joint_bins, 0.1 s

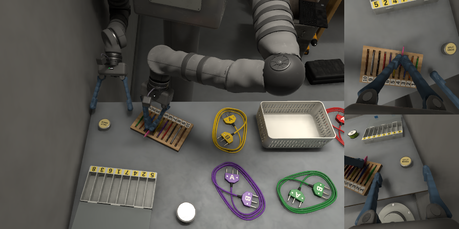R joints -28 15 -16 143 16 -69 -150, 389 -152 35, 78 20 -59, 24 -97 -1, 124. L joints 85 21 -112 124 -158 91 74, 424 14 38, 38 -8 -92, -20 -98 0, 0. Camera 858 229 818, -53 -17 -83, -30 95 0

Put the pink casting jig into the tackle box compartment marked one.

128 128 128 128 128 128 128 255 128 128 129 124 131 126 125 27
